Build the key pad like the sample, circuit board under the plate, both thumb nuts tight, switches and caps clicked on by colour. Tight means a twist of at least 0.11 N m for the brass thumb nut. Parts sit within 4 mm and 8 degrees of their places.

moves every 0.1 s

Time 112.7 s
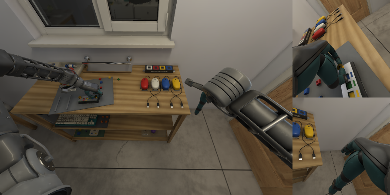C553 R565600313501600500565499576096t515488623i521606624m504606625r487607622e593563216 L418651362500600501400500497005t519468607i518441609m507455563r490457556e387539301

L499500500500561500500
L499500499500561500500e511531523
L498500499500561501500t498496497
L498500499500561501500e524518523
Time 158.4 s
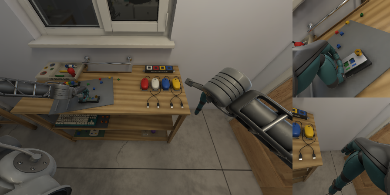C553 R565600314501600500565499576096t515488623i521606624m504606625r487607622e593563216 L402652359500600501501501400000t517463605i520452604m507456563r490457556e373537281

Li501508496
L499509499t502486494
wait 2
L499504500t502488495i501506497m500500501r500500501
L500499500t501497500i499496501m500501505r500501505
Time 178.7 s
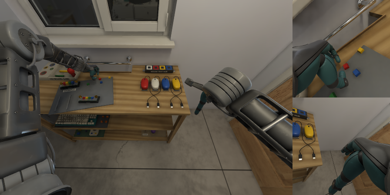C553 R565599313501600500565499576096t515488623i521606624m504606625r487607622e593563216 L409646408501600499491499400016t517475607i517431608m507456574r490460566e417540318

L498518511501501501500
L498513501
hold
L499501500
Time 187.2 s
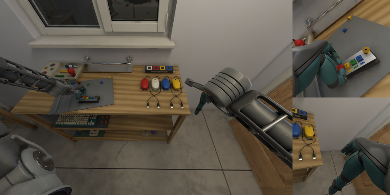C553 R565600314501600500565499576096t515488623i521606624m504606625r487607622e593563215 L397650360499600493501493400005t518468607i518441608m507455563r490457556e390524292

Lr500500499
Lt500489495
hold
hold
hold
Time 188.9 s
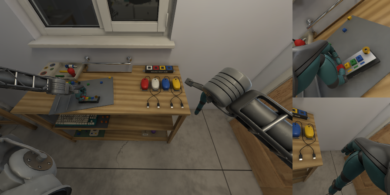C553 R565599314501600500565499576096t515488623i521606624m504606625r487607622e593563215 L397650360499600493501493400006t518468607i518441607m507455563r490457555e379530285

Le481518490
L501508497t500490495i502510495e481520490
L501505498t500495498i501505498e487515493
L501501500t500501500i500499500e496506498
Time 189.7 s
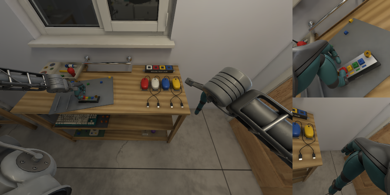C552 R560597316501600500565500576096t515488623i521606624m504606625r487607622e589561218 L393643365499600493502493400013t518474607i518435607m507456564r490458556e371530284

L524492542501495500500t499501499m500501507r500501506
L527497547502494500500m499500506r500501506
L528499549502494500500r500501505
L528500549502494500500m500500503
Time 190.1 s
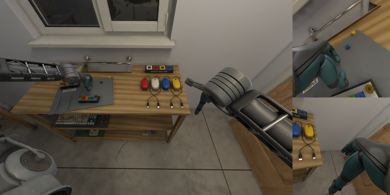C553 R565599313501600500565499576096t515488623i521606624m504606625r487607622e593563216 L408643380500600494510494401016t517475606i517432607m506457573r490459564e377542291

L529500550502494500500
L529501549503494501500m500500501r500500501
L528500548503494501500
L526500546503494500500
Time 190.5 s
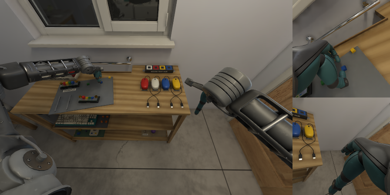C553 R565599313501600500565499576096t515488623i521606624m504606625r487607622e593563216 L419643399500600497518497402016t517475606i517432607m506457574r490459566e378565303

L524504543502494500500e527584522
L523512540503494500500
L520518530503496501500
L511522516502497501500
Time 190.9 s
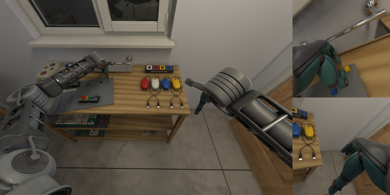C553 R565599314501600500565499576096t515488623i521606624m504606625r487607622e593563216 L428647414501600498526498403016t517475606i517432607m506457574r490459566e391593311

L503518504502498501500
hold
L500502500
hold
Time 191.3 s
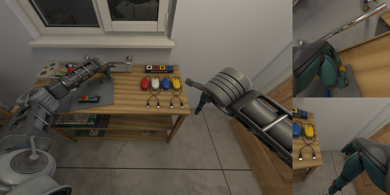C553 R565600313501600500565500576096t515488623i521606624m504606625r487607622e593563216 L428652415500600500528500404016t517475606i517432607m506457574r490459566e393596311

hold
L498503501
L496507502500499500500
L496511502
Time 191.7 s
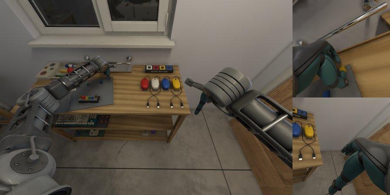C553 R565599313501600500565500576096t515488623i521606624m504606625r487607622e593563216 L428653416500600500528500404016t517475606i517432607m506457574r490459566e393596311

L498512501500499500500
L499511501
L500508500
hold
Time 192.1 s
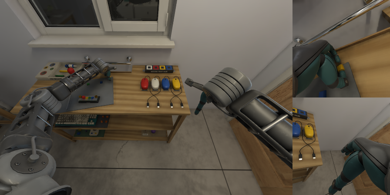C553 R565599313501600500565500576096t515488623i521606624m504606625r487607622e593563216 L427657416500600500529500404016t517475606i517432607m506457574r490459566e394598311

L500501500
hold
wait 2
Lt500495500i500504501
hold
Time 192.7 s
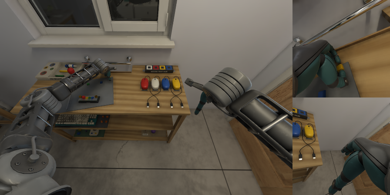C553 R565599313501600500565500576096t515488623i521606624m504606625r487607622e593563216 L427657416500600500529500404014t517474606i517433608m506457574r490459566e394598311

Li500505500
Lt500498500i501506500
hold
Lt500498500i501505500
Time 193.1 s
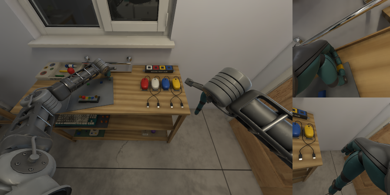C553 R565599313501600500565500576096t515488623i521606624m504606625r487607622e593563216 L427657416500600500529500404006t517469607i518440608m506457574r490459566e394598311

Lt500497500i500506500
Lt500497500i500503500
Lt500499498i500502498
Lt501497497i501504496m500500497r500500497
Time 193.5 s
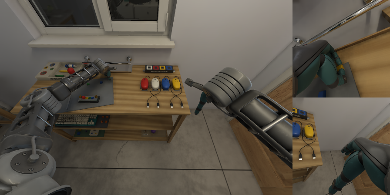C553 R565600313501600500565500576096t515488623i521606624m504606625r487607622e593563216 L427657416500600500529500404005t517469607i518441609m506457574r490459566e394598311

L500496500t501496497i501505496
L500486500t500497498i501505497m500500497r500500497
L498474496500502500500m500500497r500500497
L494464489500504500500m500500497
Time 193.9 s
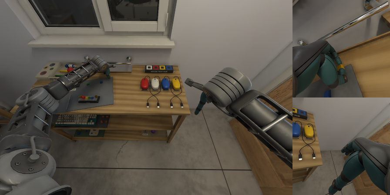C553 R565599313501600500565499576096t515488623i521606624m504606625r487607622e593563216 L427651415500600500527500404005t518468607i518441608m506457570r490459561e392596311

L487468478500505500500m500500497r500500497
L482481466500505500500
L480494456500506500500m500500497r500499497e469416479
L479499450499506500500e481409477
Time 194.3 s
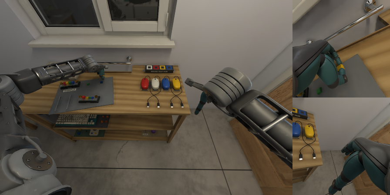C553 R565600313501600500565500576096t515488623i521606624m504606625r487607622e593563216 L421643402499600501520501402005t518468607i518441608m506457566r490459558e380573304

L476500448499506499500m500500497r500499498e490420474
L476501447499506499500e495434472
L475502447499506499500m500499498r500499499
L476501447499506500500
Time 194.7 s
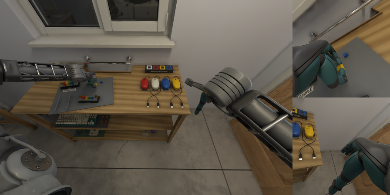C553 R565599313501600500565500576096t515488623i521606624m504606625r487607622e593563216 L411643381500600501511501401005t518468607i518441608m506456563r490458556e377545294

L477500449499506500500
L478501451499506499500
L481503458499505499500
L487508471499504500500
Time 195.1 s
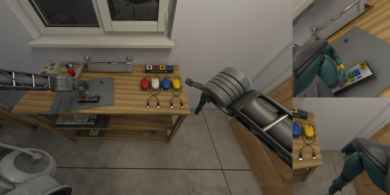C553 R565599313501600500565500576096t515488623i521606624m504606625r487607622e593563216 L403644363500600500504500400005t518468607i518441608m506456563r490457556e374534281

L494510484500503500500
L498507494
hold
hold
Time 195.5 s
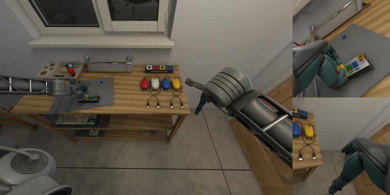C553 R565599313501600500565500576096t515488623i521606624m504606625r487607622e593563216 L402646360500600501502501400005t518468607i518441608m506456563r490457556e372535278

hold
L500500500499500501500
L500501501498501503500
L499502501496502507500
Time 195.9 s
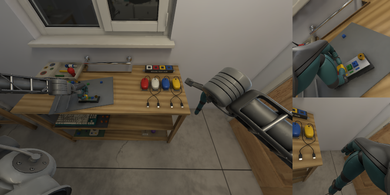C553 R565599313501600500565500576096t515488623i521606624m504606625r487607622e593563216 L402647360498600499501499400005t518468607i518441608m506456563r490457556e373534279

L500504501496501506500
L500505500
L500506500500500501500
L499506500
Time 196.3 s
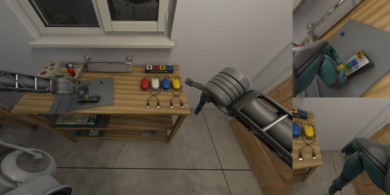C553 R565599313501600500565500576096t515488623i521606624m504606625r487607622e593563216 L401649360493600496501496400005t518468607i518441608m506456563r490457556e375534282

L500504500
Lt498497498m500499500
hold
hold
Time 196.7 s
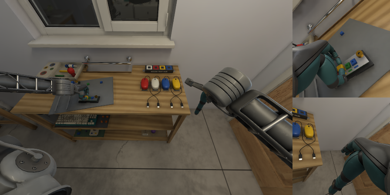C553 R565599313501600500565499576096t515488623i521606624m504606625r487607622e593563216 L402649360493600496501496400005t518468607i518441608m506455563r490457556e374535282

L500503499t499496497i501506498
L500506499t499492495i502509496
L500508498t499491494i502511495
L499509497
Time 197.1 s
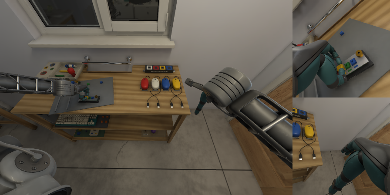C553 R565599314501600500565500576096t515488623i521606624m504606625r487607622e593563216 L402650360493600497501497400006t518468606i518441607m506455563r490457556e374536282

hold
Lt501491495
L500509497
hold
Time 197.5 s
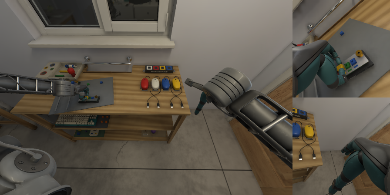C553 R565600314501600500565499576096t515488623i521606624m504606625r487607622e593563215 L402650360493600497501497400006t518468606i518441607m506455563r490457556e374536282

hold
L500505498t500495498i501506498
L500500500t500499500i500501500
L500492501t500503500i500498500
L498484504500499499500t500505500i500496500
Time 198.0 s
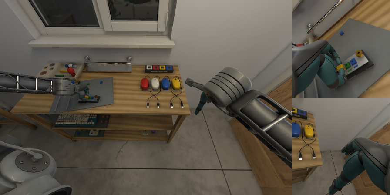C552 R561597316501600500565500576096t515488623i521606624m504606625r487607622e589561218 L397647363493600496500496400006t518469607i518440607m506455563r490457556e370533286

L493481519501495499500t500507500i499492500m500501503r500501502
L488486534501491499500t499504500m500501506r500501505
L485492546501489498500m500500506r500502506
L483497550501488498500i500498500m500500506r500501506
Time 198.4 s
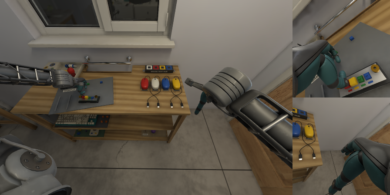C553 R565599313501600500565499576096t515488623i521606624m504606625r487607622e593563216 L398643371495600497510497401016t517475607i517433607m506456568r490459561e378533286

L482500552502488498500m500501505r500501505e506522527
L483502551502488498500m500501504e503528525
L485509546502489498500e500535523
L487517537502489499500
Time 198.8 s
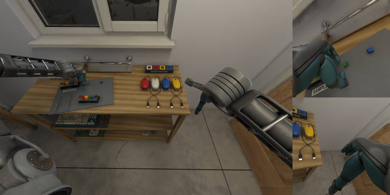C553 R565599314501600500565499576096t515488623i521606624m504606625r487607622e593563216 L391644391499600498526498404016t517475606i517432607m506457574r490460566e380544296

L492522521502491499500
L497521508502494500500
L500513501501497500500
L500506500
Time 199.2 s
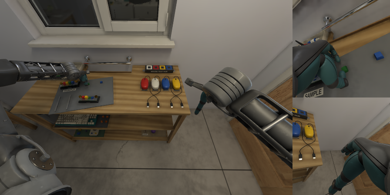C552 R560597316501600500565499576096t515488623i521606624m504606625r487607622e589561218 L385650400500600499535499406016t517475606i517432607m506456574r490460566e374551304

hold
hold
hold
L500503501501501500500
L501507502
